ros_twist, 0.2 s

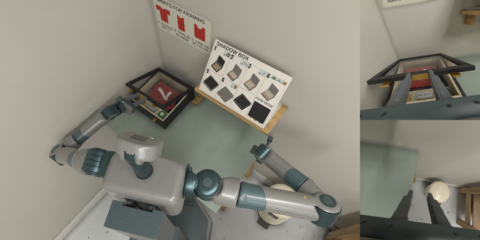R 392 -497 160, 31 -15 -94, -42 -91 1, 42. L 622 281 235, 81 -39 -44, -44 -90 0, 50. Base. Camera -207 -286 1565, 46 19 -87, 23 -97 -9

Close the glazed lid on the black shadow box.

right_twist: {linear: {x: 0.000, y: 0.000, z: 0.000}, angular: {x: 0.00, y: 0.00, z: 0.00}}
right_gripper: {position: 0.042}
left_twist: {linear: {x: -0.007, y: 0.008, z: -0.020}, angular: {x: -0.02, y: -0.01, z: 0.00}}
left_gripper: {position: 0.046}
cmd_vel: {linear: {x: 0.000, y: 0.000}, angular: {z: 0.00}}
